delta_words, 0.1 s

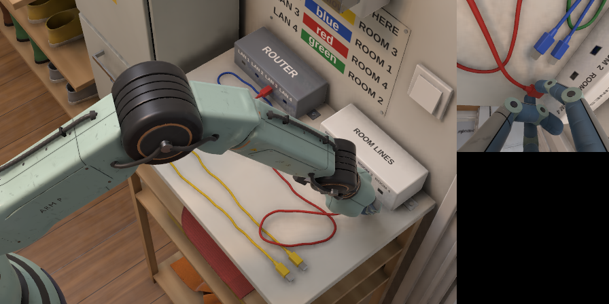R 248 1109 659, 33 91 25, 72 -41 55, 21, tips 0 28 102, 13 5 147, -13 2 147. Base. Camera 1149, 0 82 58, 100 0 0

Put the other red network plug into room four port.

R right 4 away 2 ccw 3 close 15t500500500i489497496m511499496
